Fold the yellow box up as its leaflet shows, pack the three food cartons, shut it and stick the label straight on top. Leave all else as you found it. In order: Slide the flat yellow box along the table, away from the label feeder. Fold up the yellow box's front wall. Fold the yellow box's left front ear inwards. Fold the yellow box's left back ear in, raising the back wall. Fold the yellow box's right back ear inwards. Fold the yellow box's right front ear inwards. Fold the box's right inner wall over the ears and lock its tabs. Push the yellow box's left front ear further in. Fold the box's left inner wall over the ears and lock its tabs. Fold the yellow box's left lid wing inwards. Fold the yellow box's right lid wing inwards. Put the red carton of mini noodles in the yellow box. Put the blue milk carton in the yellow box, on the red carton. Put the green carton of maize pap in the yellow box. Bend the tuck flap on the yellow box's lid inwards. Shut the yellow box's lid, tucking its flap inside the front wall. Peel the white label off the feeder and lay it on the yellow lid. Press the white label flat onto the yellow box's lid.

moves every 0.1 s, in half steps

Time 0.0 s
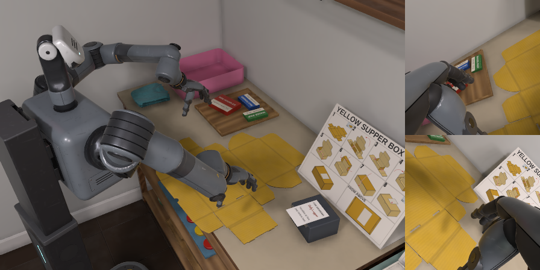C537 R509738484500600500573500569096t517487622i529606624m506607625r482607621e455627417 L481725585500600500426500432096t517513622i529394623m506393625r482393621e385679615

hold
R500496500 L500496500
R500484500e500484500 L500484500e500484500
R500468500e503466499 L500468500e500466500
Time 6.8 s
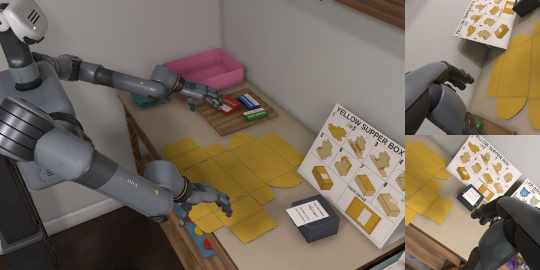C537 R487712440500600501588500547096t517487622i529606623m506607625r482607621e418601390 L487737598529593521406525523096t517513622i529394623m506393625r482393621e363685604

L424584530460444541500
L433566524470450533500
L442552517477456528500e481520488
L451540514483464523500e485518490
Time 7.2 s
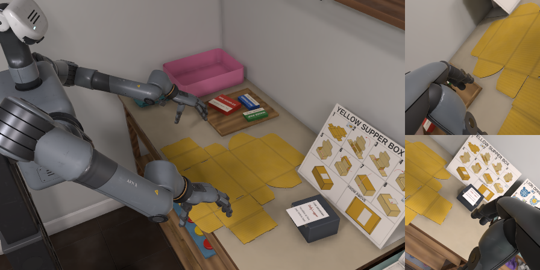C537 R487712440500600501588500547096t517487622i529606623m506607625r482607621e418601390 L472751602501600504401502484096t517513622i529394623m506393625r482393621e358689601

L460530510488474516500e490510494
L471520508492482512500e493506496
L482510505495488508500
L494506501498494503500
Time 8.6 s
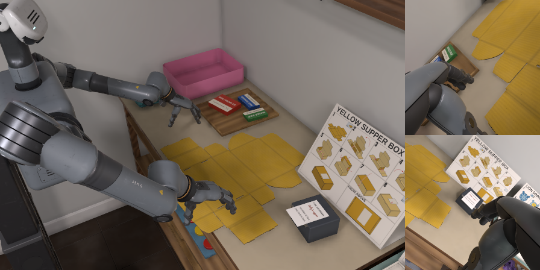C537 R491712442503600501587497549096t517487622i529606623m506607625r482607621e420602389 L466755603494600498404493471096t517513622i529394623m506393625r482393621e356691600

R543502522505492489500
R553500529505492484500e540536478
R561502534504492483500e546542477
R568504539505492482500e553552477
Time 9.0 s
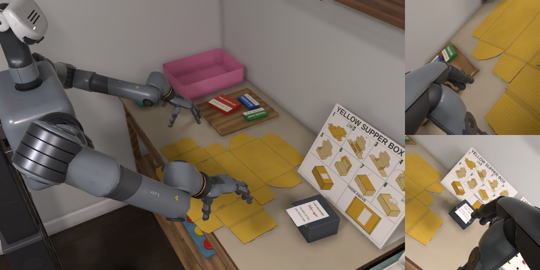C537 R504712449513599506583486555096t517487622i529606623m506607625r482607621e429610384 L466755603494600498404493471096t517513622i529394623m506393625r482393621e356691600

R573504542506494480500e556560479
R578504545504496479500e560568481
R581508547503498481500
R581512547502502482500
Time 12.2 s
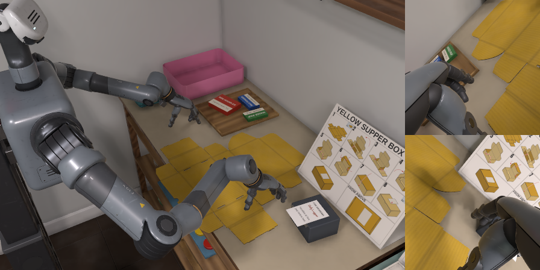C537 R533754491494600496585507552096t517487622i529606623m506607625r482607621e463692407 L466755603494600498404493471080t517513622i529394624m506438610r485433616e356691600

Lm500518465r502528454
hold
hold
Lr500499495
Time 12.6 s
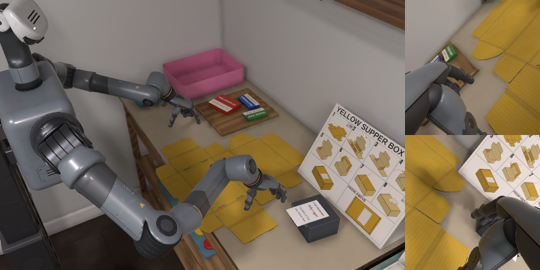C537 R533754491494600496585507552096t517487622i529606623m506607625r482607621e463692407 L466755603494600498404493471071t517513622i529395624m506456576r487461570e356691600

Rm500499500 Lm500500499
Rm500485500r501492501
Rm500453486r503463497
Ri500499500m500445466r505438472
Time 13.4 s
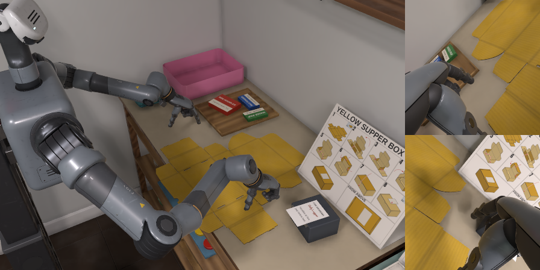C537 R533754491494600496585507552071t517487622i529605624m506544577r487540572e463692407 L466755603494600498404493471071t517513622i529395624m506456575r487459567e356691600

Rr500500494
R499520502m500500499 L497520498
R496558502500498500500 L493558500
R495576504 L490578501
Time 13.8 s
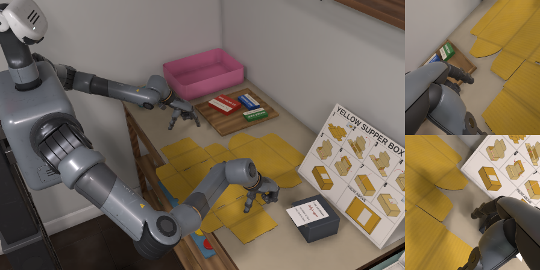C537 R533758491494600496585507552071t517487622i529605624m506544575r487540567e462695408 L465758603494600498404493471071t517513622i529395623m506456575r487459567e357693599

R497566505 L493568500
R497550501500498500500 L496550500500498500500
R497536498 L496534500
R497528498500500500500 L497528498
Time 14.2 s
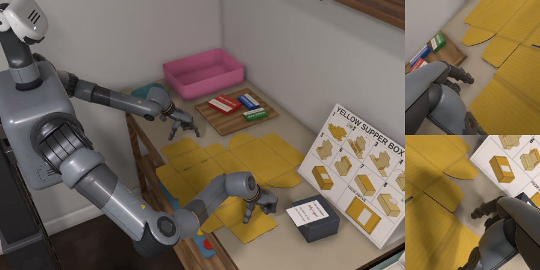C537 R532772492494600496584507554071t517487622i529605624m506544575r487540567e460699412 L464773603493600498405493471071t517513622i529395623m506456575r487459567e357698595

R497524498 L498526499
R498518499 L498520499
R500510500 L498510499
hold
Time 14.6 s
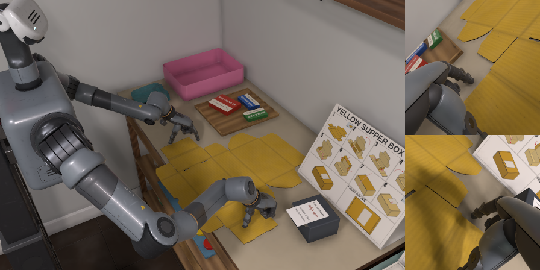C537 R532776492494600496584507553071t517487622i529605624m506544575r487540567e459701413 L464777603493600498405493470071t517513622i529395623m506456575r487459567e358700594

hold
Ri500501500
hold
hold
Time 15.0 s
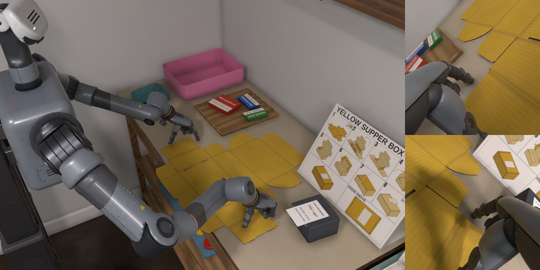C537 R532776492494600496584507553071t517487622i529605624m506544575r487540567e459701413 L464777603493600498405493470071t517513622i529395623m506456575r487459567e358700594

L500502500
L500504500
hold
hold
R498502499 L498502499
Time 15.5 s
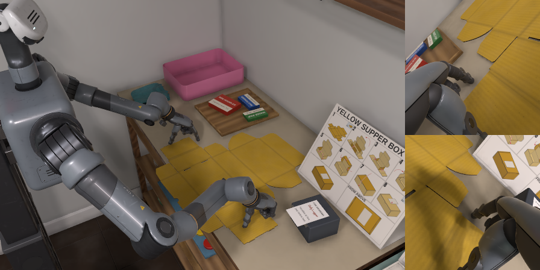C537 R532776492494600496584507553071t517487622i529606624m506544575r487540567e459701413 L464777603494600498405493470071t517513622i529395623m506456575r487459567e358700594

R488502492500502500500 L489502495
R475502484i500499500 L477502488501504503500
R455502474500506500500 L457502475501510503500
R441502467499508502500 L442502468500514500500
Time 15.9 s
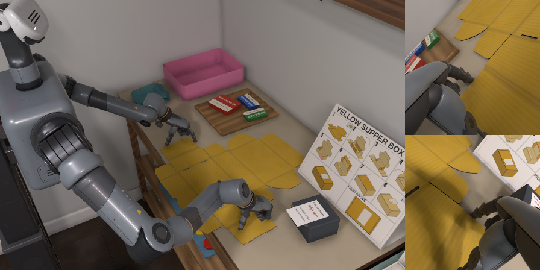C537 R527776488494600497586506551072t517487622i529607623m506544575r487540567e455702408 L459777600493600498404493474072t517513622i529393623m506456575r487459567e353699594

R429502462499508502500i500498500 L446502470500512500500i500503501
R428502461499508502500i500496501 L457504478i500504501
R439502469500506500500i499495501 L477504488i499505501
R457504478i499494502 Li499506502
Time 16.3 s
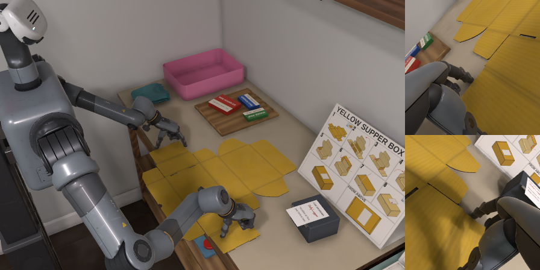C537 R512776480494600497588506546071t517487622i529604623m506544575r487540567e445702398 L450777595494600499403494479072t517513622i529394623m506456575r487459567e345698594

R477504488i499493502 Li499508502
Ri499492502 Li499509503
Ri499492502 Li499510503
Ri499492502 Li499510503
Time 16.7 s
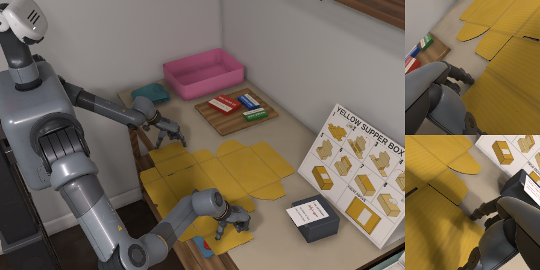C537 R510776479495600497588506546069t517487622i529601624m506544575r487540567e443702396 L450777595494600499402494479070t517513622i529397624m506456575r487459567e345697594

R497504501i499491502 Li499510502
Ri499491502 Li499509502
Ri499492502
R496502502498498503500i499492502 L495502497t500497501i499509502
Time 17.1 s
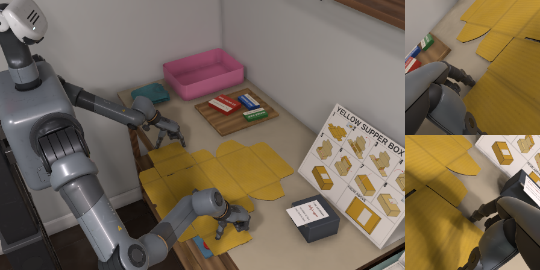C537 R510776479495600498589505546067t517487622i528597626m506544575r487540567e443702396 L450777595494600499402494479068t517513622i528401625m506456575r487459567e344697594

R490486512498490503500 L489482476499502497500t500492502i499510500
R482474524500480504500 L482464453500506488500t500488501i500498499
R483476534501472503500i500505499 L476470426503510481500t500490501
R482486539503468499500i501513497 L469488404503512476500t500490497i501491499
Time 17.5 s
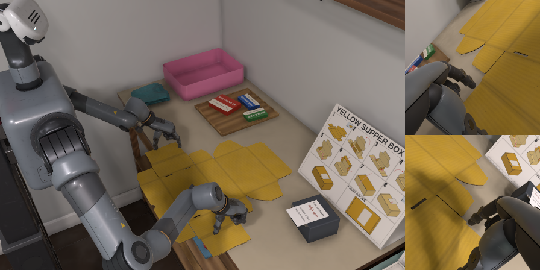C537 R507772484494600496581507558064t517487622i528591627m506544575r487540567e447699395 L447772585503600500402503483056t517502624i528403625m506456575r487459567e336698591

R484494540503464499500i501513497 L466496398501512472500t500489492i500497500
R484496540503464499500i501509498 L467498399501512472500t500487486
R485496542503464499500 L467500396501512472500t500488492i499506501
R485496542503464499500 L467500396501512472500t500488503i498522502m500500498r500500498
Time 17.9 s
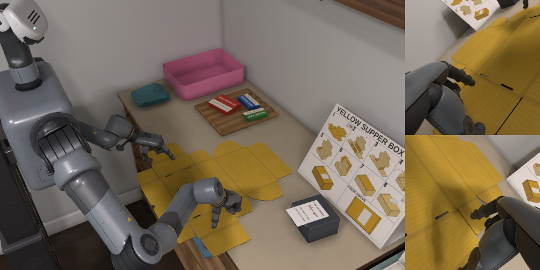C537 R503771493496600497562505578070t517487622i529604624m506544575r487540567e452696398 L440771563523597500403523492041t517486612i528401625m506456575r487459567e321705573

R483494541503464499500 L466500398502514471500t500502501i500504499m500501500r500501500
R483494541503464499500 L466500398502514471500t500503494i500502498
R484496540503464499500 L464500396501512472500t500507495i500502490m500500501r500500501
R484496540503464499500 L471508401502510475500t500501494i499510486
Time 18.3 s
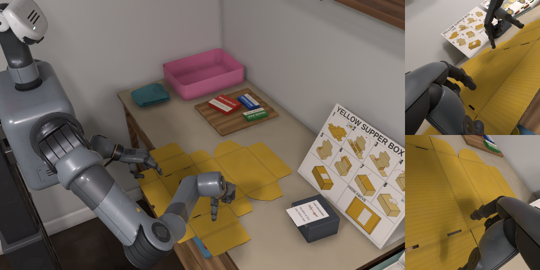C537 R500770501498600497541503591070t517487622i529603624m506544575r487540567e459693402 L434770543541591499409541500036t517485612i527410625m506457575r487460566e308708542

R485496542503466499500 L489544420501508484500t500499499i499511488
R485496542503466499500e537478531 L511570445t501486495i499512501m500500498r500500498
R485496542503464499500 L528562468t500499499i500499499m500500501r500500501
R486498544503464499500 L537540486t500497499i500503496m500500499r500500499
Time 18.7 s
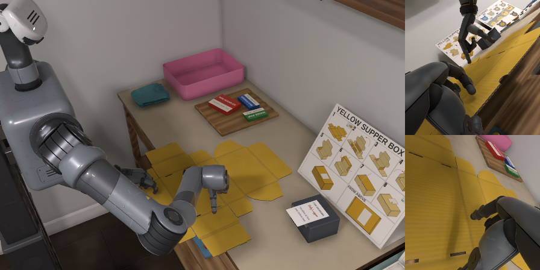C537 R496769511500600499512501599070t517487622i529603624m506544575r487540567e467689409 L435781527549587498413549504022t518479608i526425616m506456574r487460566e314711521

R480508546503464499500 L543518499t500493498i499510490m500500498r500500498
R475516546500464500500 L542506505500500500500t501487497i499515492m500500497r500500497
R475522543500466500500 L525500506t500506500i501494499m500500501r500500501
R480526539500472500500 L510500504t499511501i501487502
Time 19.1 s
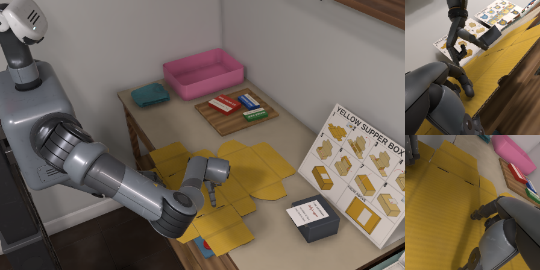C537 R491772521500600500484500599070t517487622i529603624m506544575r487540567e472688420 L443783528550587498413550504014t518475607i526433606m506456572r487460564e321715522

R489530521500484500500 Lt499514501i501484503
R497528505500494500500 Lt500505500i501495501m500500501r500500501
R498518499 Lt501500500i500501501
R498512496i500502499 L498500499t500498500i500503500
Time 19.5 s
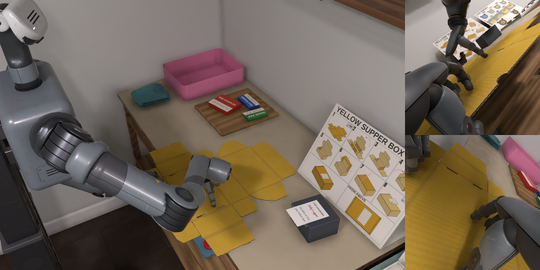C537 R489776524500600501477499597071t517487622i529604624m506544575r487540567e472690425 L443783528550587498413550504031t517486608i527420609m506456575r487460566e321715523

Lt500499500
R498512499i500503499 Li500501500
hold
Ri500504498
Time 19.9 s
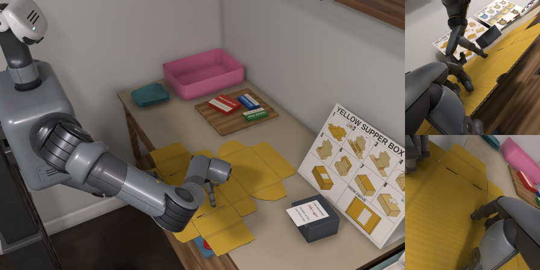C537 R489777525500600501477499597071t517486622i529604624m506544575r487540567e472690425 L443783528550587498413550504029t517485608i527422609m506456575r487460567e321715523

R499514497i500504499
R498520499
R497524498t500501500i500504498
R498528496
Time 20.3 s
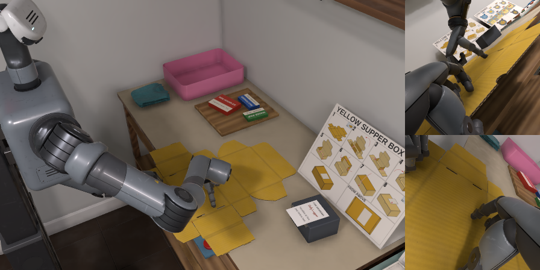C537 R489777525500600502477498597072t517486621i529604624m506544575r487540567e472691425 L443783528550587498413550504029t517485608i527422609m506456575r487460567e321715523

R498530496i500504499
R498532496t500502501
hold
Rt501503501
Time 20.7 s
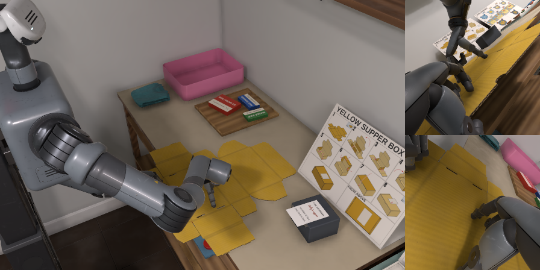C537 R489777525500600502477498597072t517486621i529605624m506544575r487540567e472691425 L443783527550587498413550504029t517485608i527422609m506456575r487460567e321715523

hold
hold
Ri500504498 L508474505
Rt500505502 L513446509
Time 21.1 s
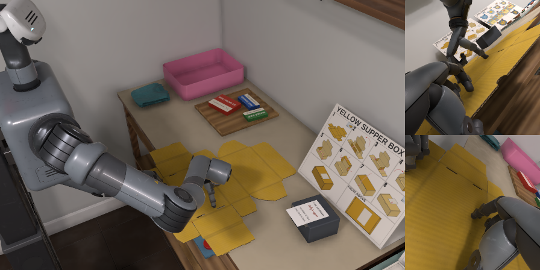C537 R489777525500600502477498597073t517485621i529605624m506544575r487540567e472691425 L443781528550587498413550504029t517485608i527422609m506456575r487460567e320715524

R497532498 L520438513
L528440516
L541444521498500499500
Rt500505502i500501500 L550454525t499498499
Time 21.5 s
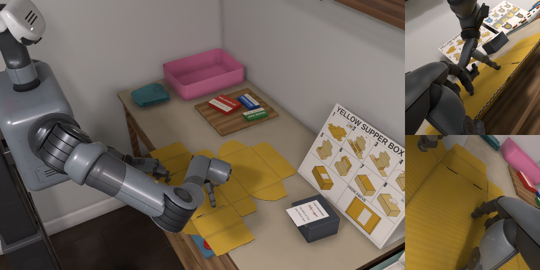C537 R489777525500600502477498597073t517486621i529606623m506544575r487540567e472691425 L446770530550587498413550504031t518486609i527422609m506456575r487460567e319716536

R498532496i500499500 L559466530t498498499
Rt501506502i500497501 L565480532t498498499
R498534496i500495501 L567494536t498498499
Ri499493502 L567506536t498498499
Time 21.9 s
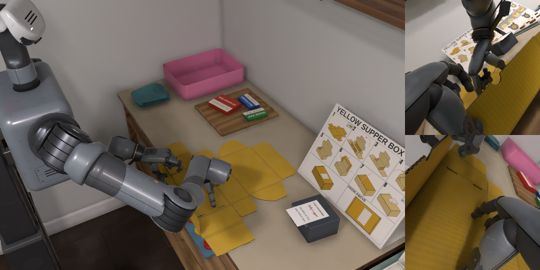C537 R489777525500600502477498597073t517485621i529606623m506544575r487540567e472691426 L459763536550587497414550504030t518485608i527422609m506456575r487460567e329720548

Rt500507502i499492502 L559516533
Ri499490503 L548520526t497498499
Rt501508503i499488504 L530516517
Rt501509503i499486504 L510508506
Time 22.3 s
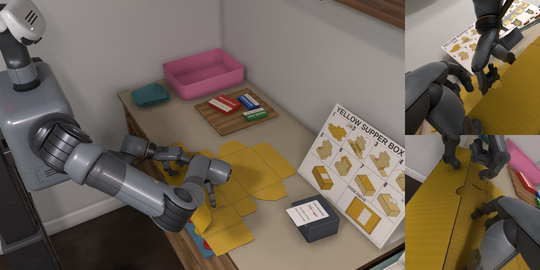C537 R489777525500600503477497597073t517484621i529604624m506544575r487540567e472691426 L468766540550587497414550504028t517484607i527422609m506456575r487460567e337722552

Rt501510503i499486503 L481494493
L456484479e451486488
Rt501511504 L442490472t500501500
Rt501512504 L440504471499500502500t501502501
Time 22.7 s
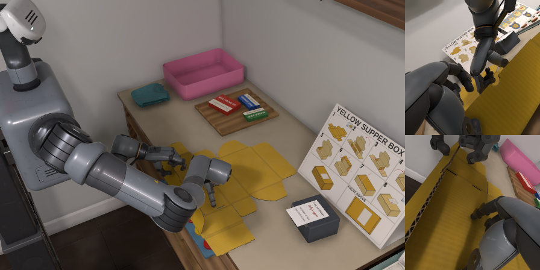C537 R489777525500600503477497597073t517484621i529603624m506544575r487540567e472691426 L459763536550587498414550504027t516483607i527422609m506456575r487460567e328719549

Rt501513504 L448512486494502506500
Rt501513504 L456516505489506510500
Rt501514504 L467516526484508514500t501501500
L473510542478510517500t501500500
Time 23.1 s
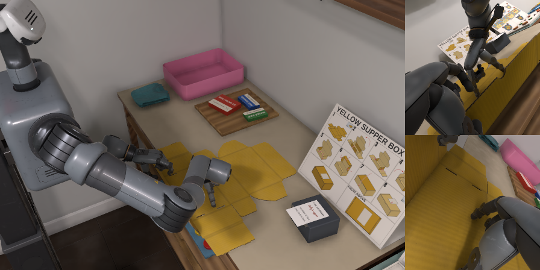C537 R489777525500600503477497597073t517485621i529604624m506544575r487540567e472691426 L448765536545589490411545503029t517485608i527422609m506456575r487460567e321714555

Rt501514504 L476508549475512520500
Rt501515504 L478508545477512521500
L488504530487506513500
Rt501516504 L499502513
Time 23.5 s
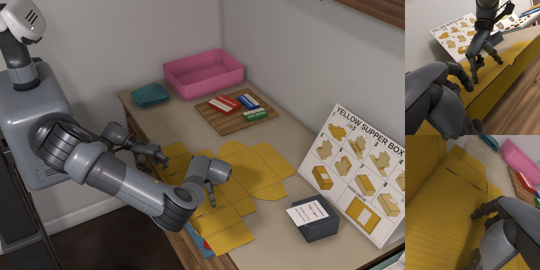C537 R489777525500600503477497597073t517485621i529604624m506544575r487540567e472691425 L442766543532591473406535504029t517485608i527422609m506456575r487460567e324702579

L503502502499500502500
Rt501517505
hold
hold
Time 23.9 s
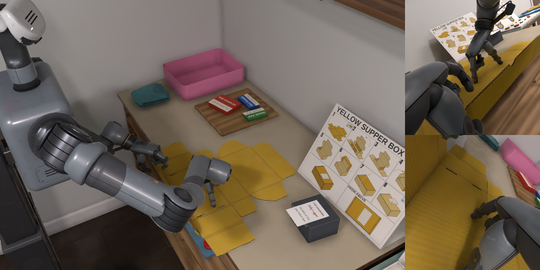C537 R489777525500600502477498597072t517486621i529604624m506544575r487540567e472691426 L442766543532591473406534504029t517485608i527422609m506456575r487460567e324702579

Rt501517505
L501506513495502504500
Rt501517505 L494512536485506509500
Rt501517505 L493516555478508512500
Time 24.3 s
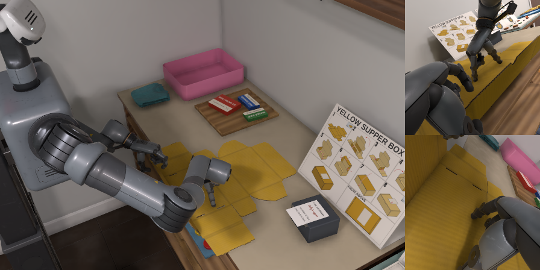C537 R489777525500600502477498597072t517486621i529605623m506544575r487540567e472691426 L440767546529590468405532504029t517485608i527422609m506456575r487460567e326698585

L505512560480510513500
L522502552486510510500
Rt501518505 L545488538497510505500
L559480519506512502500
